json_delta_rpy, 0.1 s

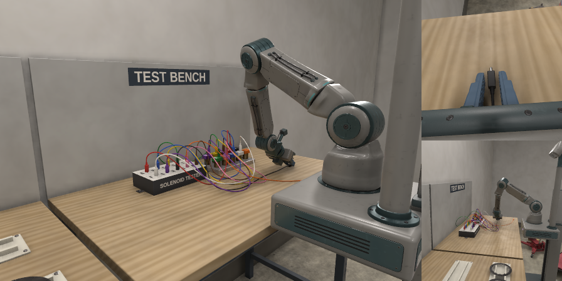R 438 -342 19, -1 -83 -56, -100 1 0, 21. Base. Camera -201 786 377, 70 -69 -20, -70 -71 -1

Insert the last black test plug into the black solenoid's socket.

{"arm": {"position": {"x": 0.0, "y": 0.7, "z": -1.3}}}
